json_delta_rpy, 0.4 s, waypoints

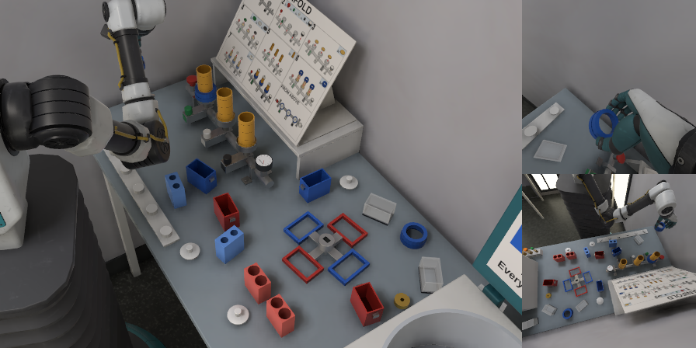R 526 -268 226, 0 -1 -100, 86 52 -1, 53, tips 15 13 124, 21 81 125, 3 80 126, -12 75 122, -28 76 109. Base. Camera -772 -390 1186, 66 -11 -74, -16 -99 0

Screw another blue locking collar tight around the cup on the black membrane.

{"arm": {"position": {"x": -0.5, "y": -11.4, "z": 8.6}, "rotation": {"roll": 0.3, "pitch": 0.0, "yaw": 4.1}, "grip": 0.40, "thumb": {"thumb_x": 1.0, "thumb_y": 14.4, "thumb_z": -1.7}, "index": {"index_x": -0.5, "index_y": -9.6, "index_z": -0.8}, "middle": {"middle_x": 0.4, "middle_y": -5.7, "middle_z": -1.0}, "ring": {"ring_x": 0.0, "ring_y": 0.2, "ring_z": 0.0}, "little": {"little_x": 0.1, "little_y": 0.3, "little_z": 0.0}}, "base": {"forward": 0.0, "left": -0.1, "turn_left": 0.0}}
